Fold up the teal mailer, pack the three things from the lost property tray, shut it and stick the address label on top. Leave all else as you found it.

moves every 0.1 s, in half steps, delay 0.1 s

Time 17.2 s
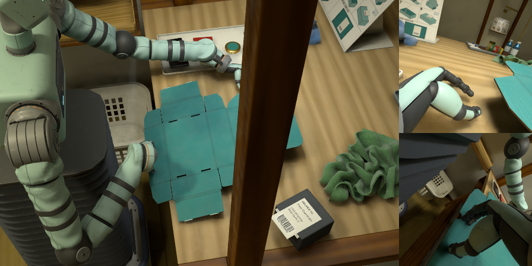C553 R459820468520598505489497599049t512508605i518570605m503570605e417791384 L541817537533549419407499462040t513484605i518453606m504410605e435779555

Rm501500501 Lt500496500
Lt500496500
Lt500496500
Lt499495500
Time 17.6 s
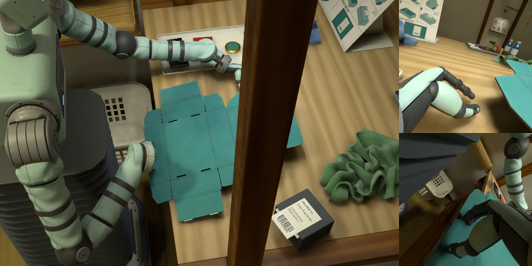C553 R460820468520598505489497599049t513508605i518570605m503570605e417791384 L541817537533549419407499462032t513479605i517459605m504410605e435779555

Lt499495499
Lt500496499
Rt500501500 Lt500496500
Lt500498500
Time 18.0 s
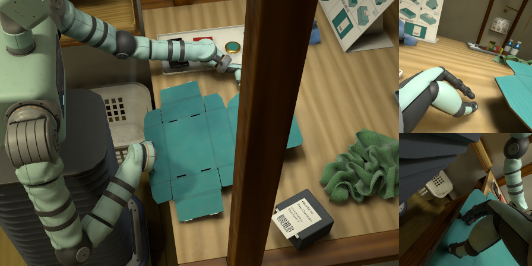C553 R460820468520598505489497599049t513508605i518570605m503570605e417791384 L541817537533549419407499462027t513474604i517459605m504410605e435779555

Lt500498500
Lt500497500
Rt501501500 Lt500497500
Lt500497500
Lt500497500
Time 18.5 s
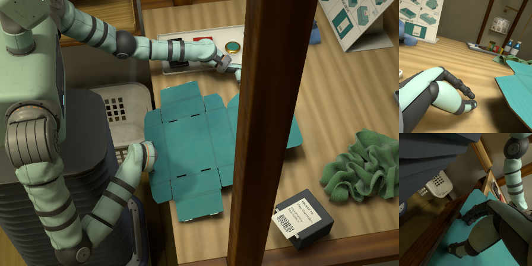C553 R460820468520598505489497599048t513509605i518570605m503570605e417791384 L541817537533549419407499462023t513470604i517459605m504410605e435779555

Lt500497500
Rt500501500m500500502 Lt500497500
Lt500497500
Lt500496500
Rt499500500m501500501 Lt500496500
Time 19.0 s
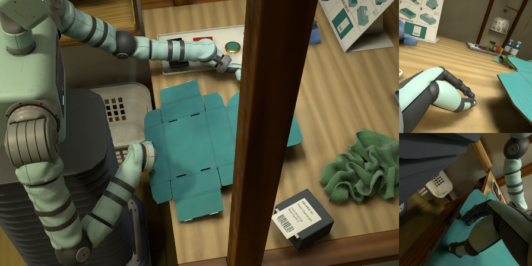C553 R459820468520598505489497599047t513509605i518570605m503569606e417791384 L541817537533549419407499462021t513468605i518458605m504410605e435779555

Rt500499500 Lt500495500
Rm501500500 Lt501492497i500506498m500504501
Lt500498499i500501500m500501500
Lt500498500m500505500
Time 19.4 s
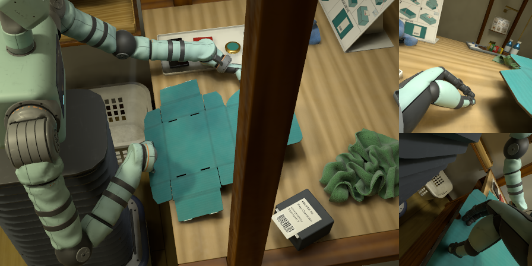C553 R460820468520598505489497599048t513509605i518570605m504570606e417791384 L541817537533549419407499462017t513465604i518457606m504412606e435779555

Rm500501500
Lt500498500m500504500
Lm500505500
Lm500505500
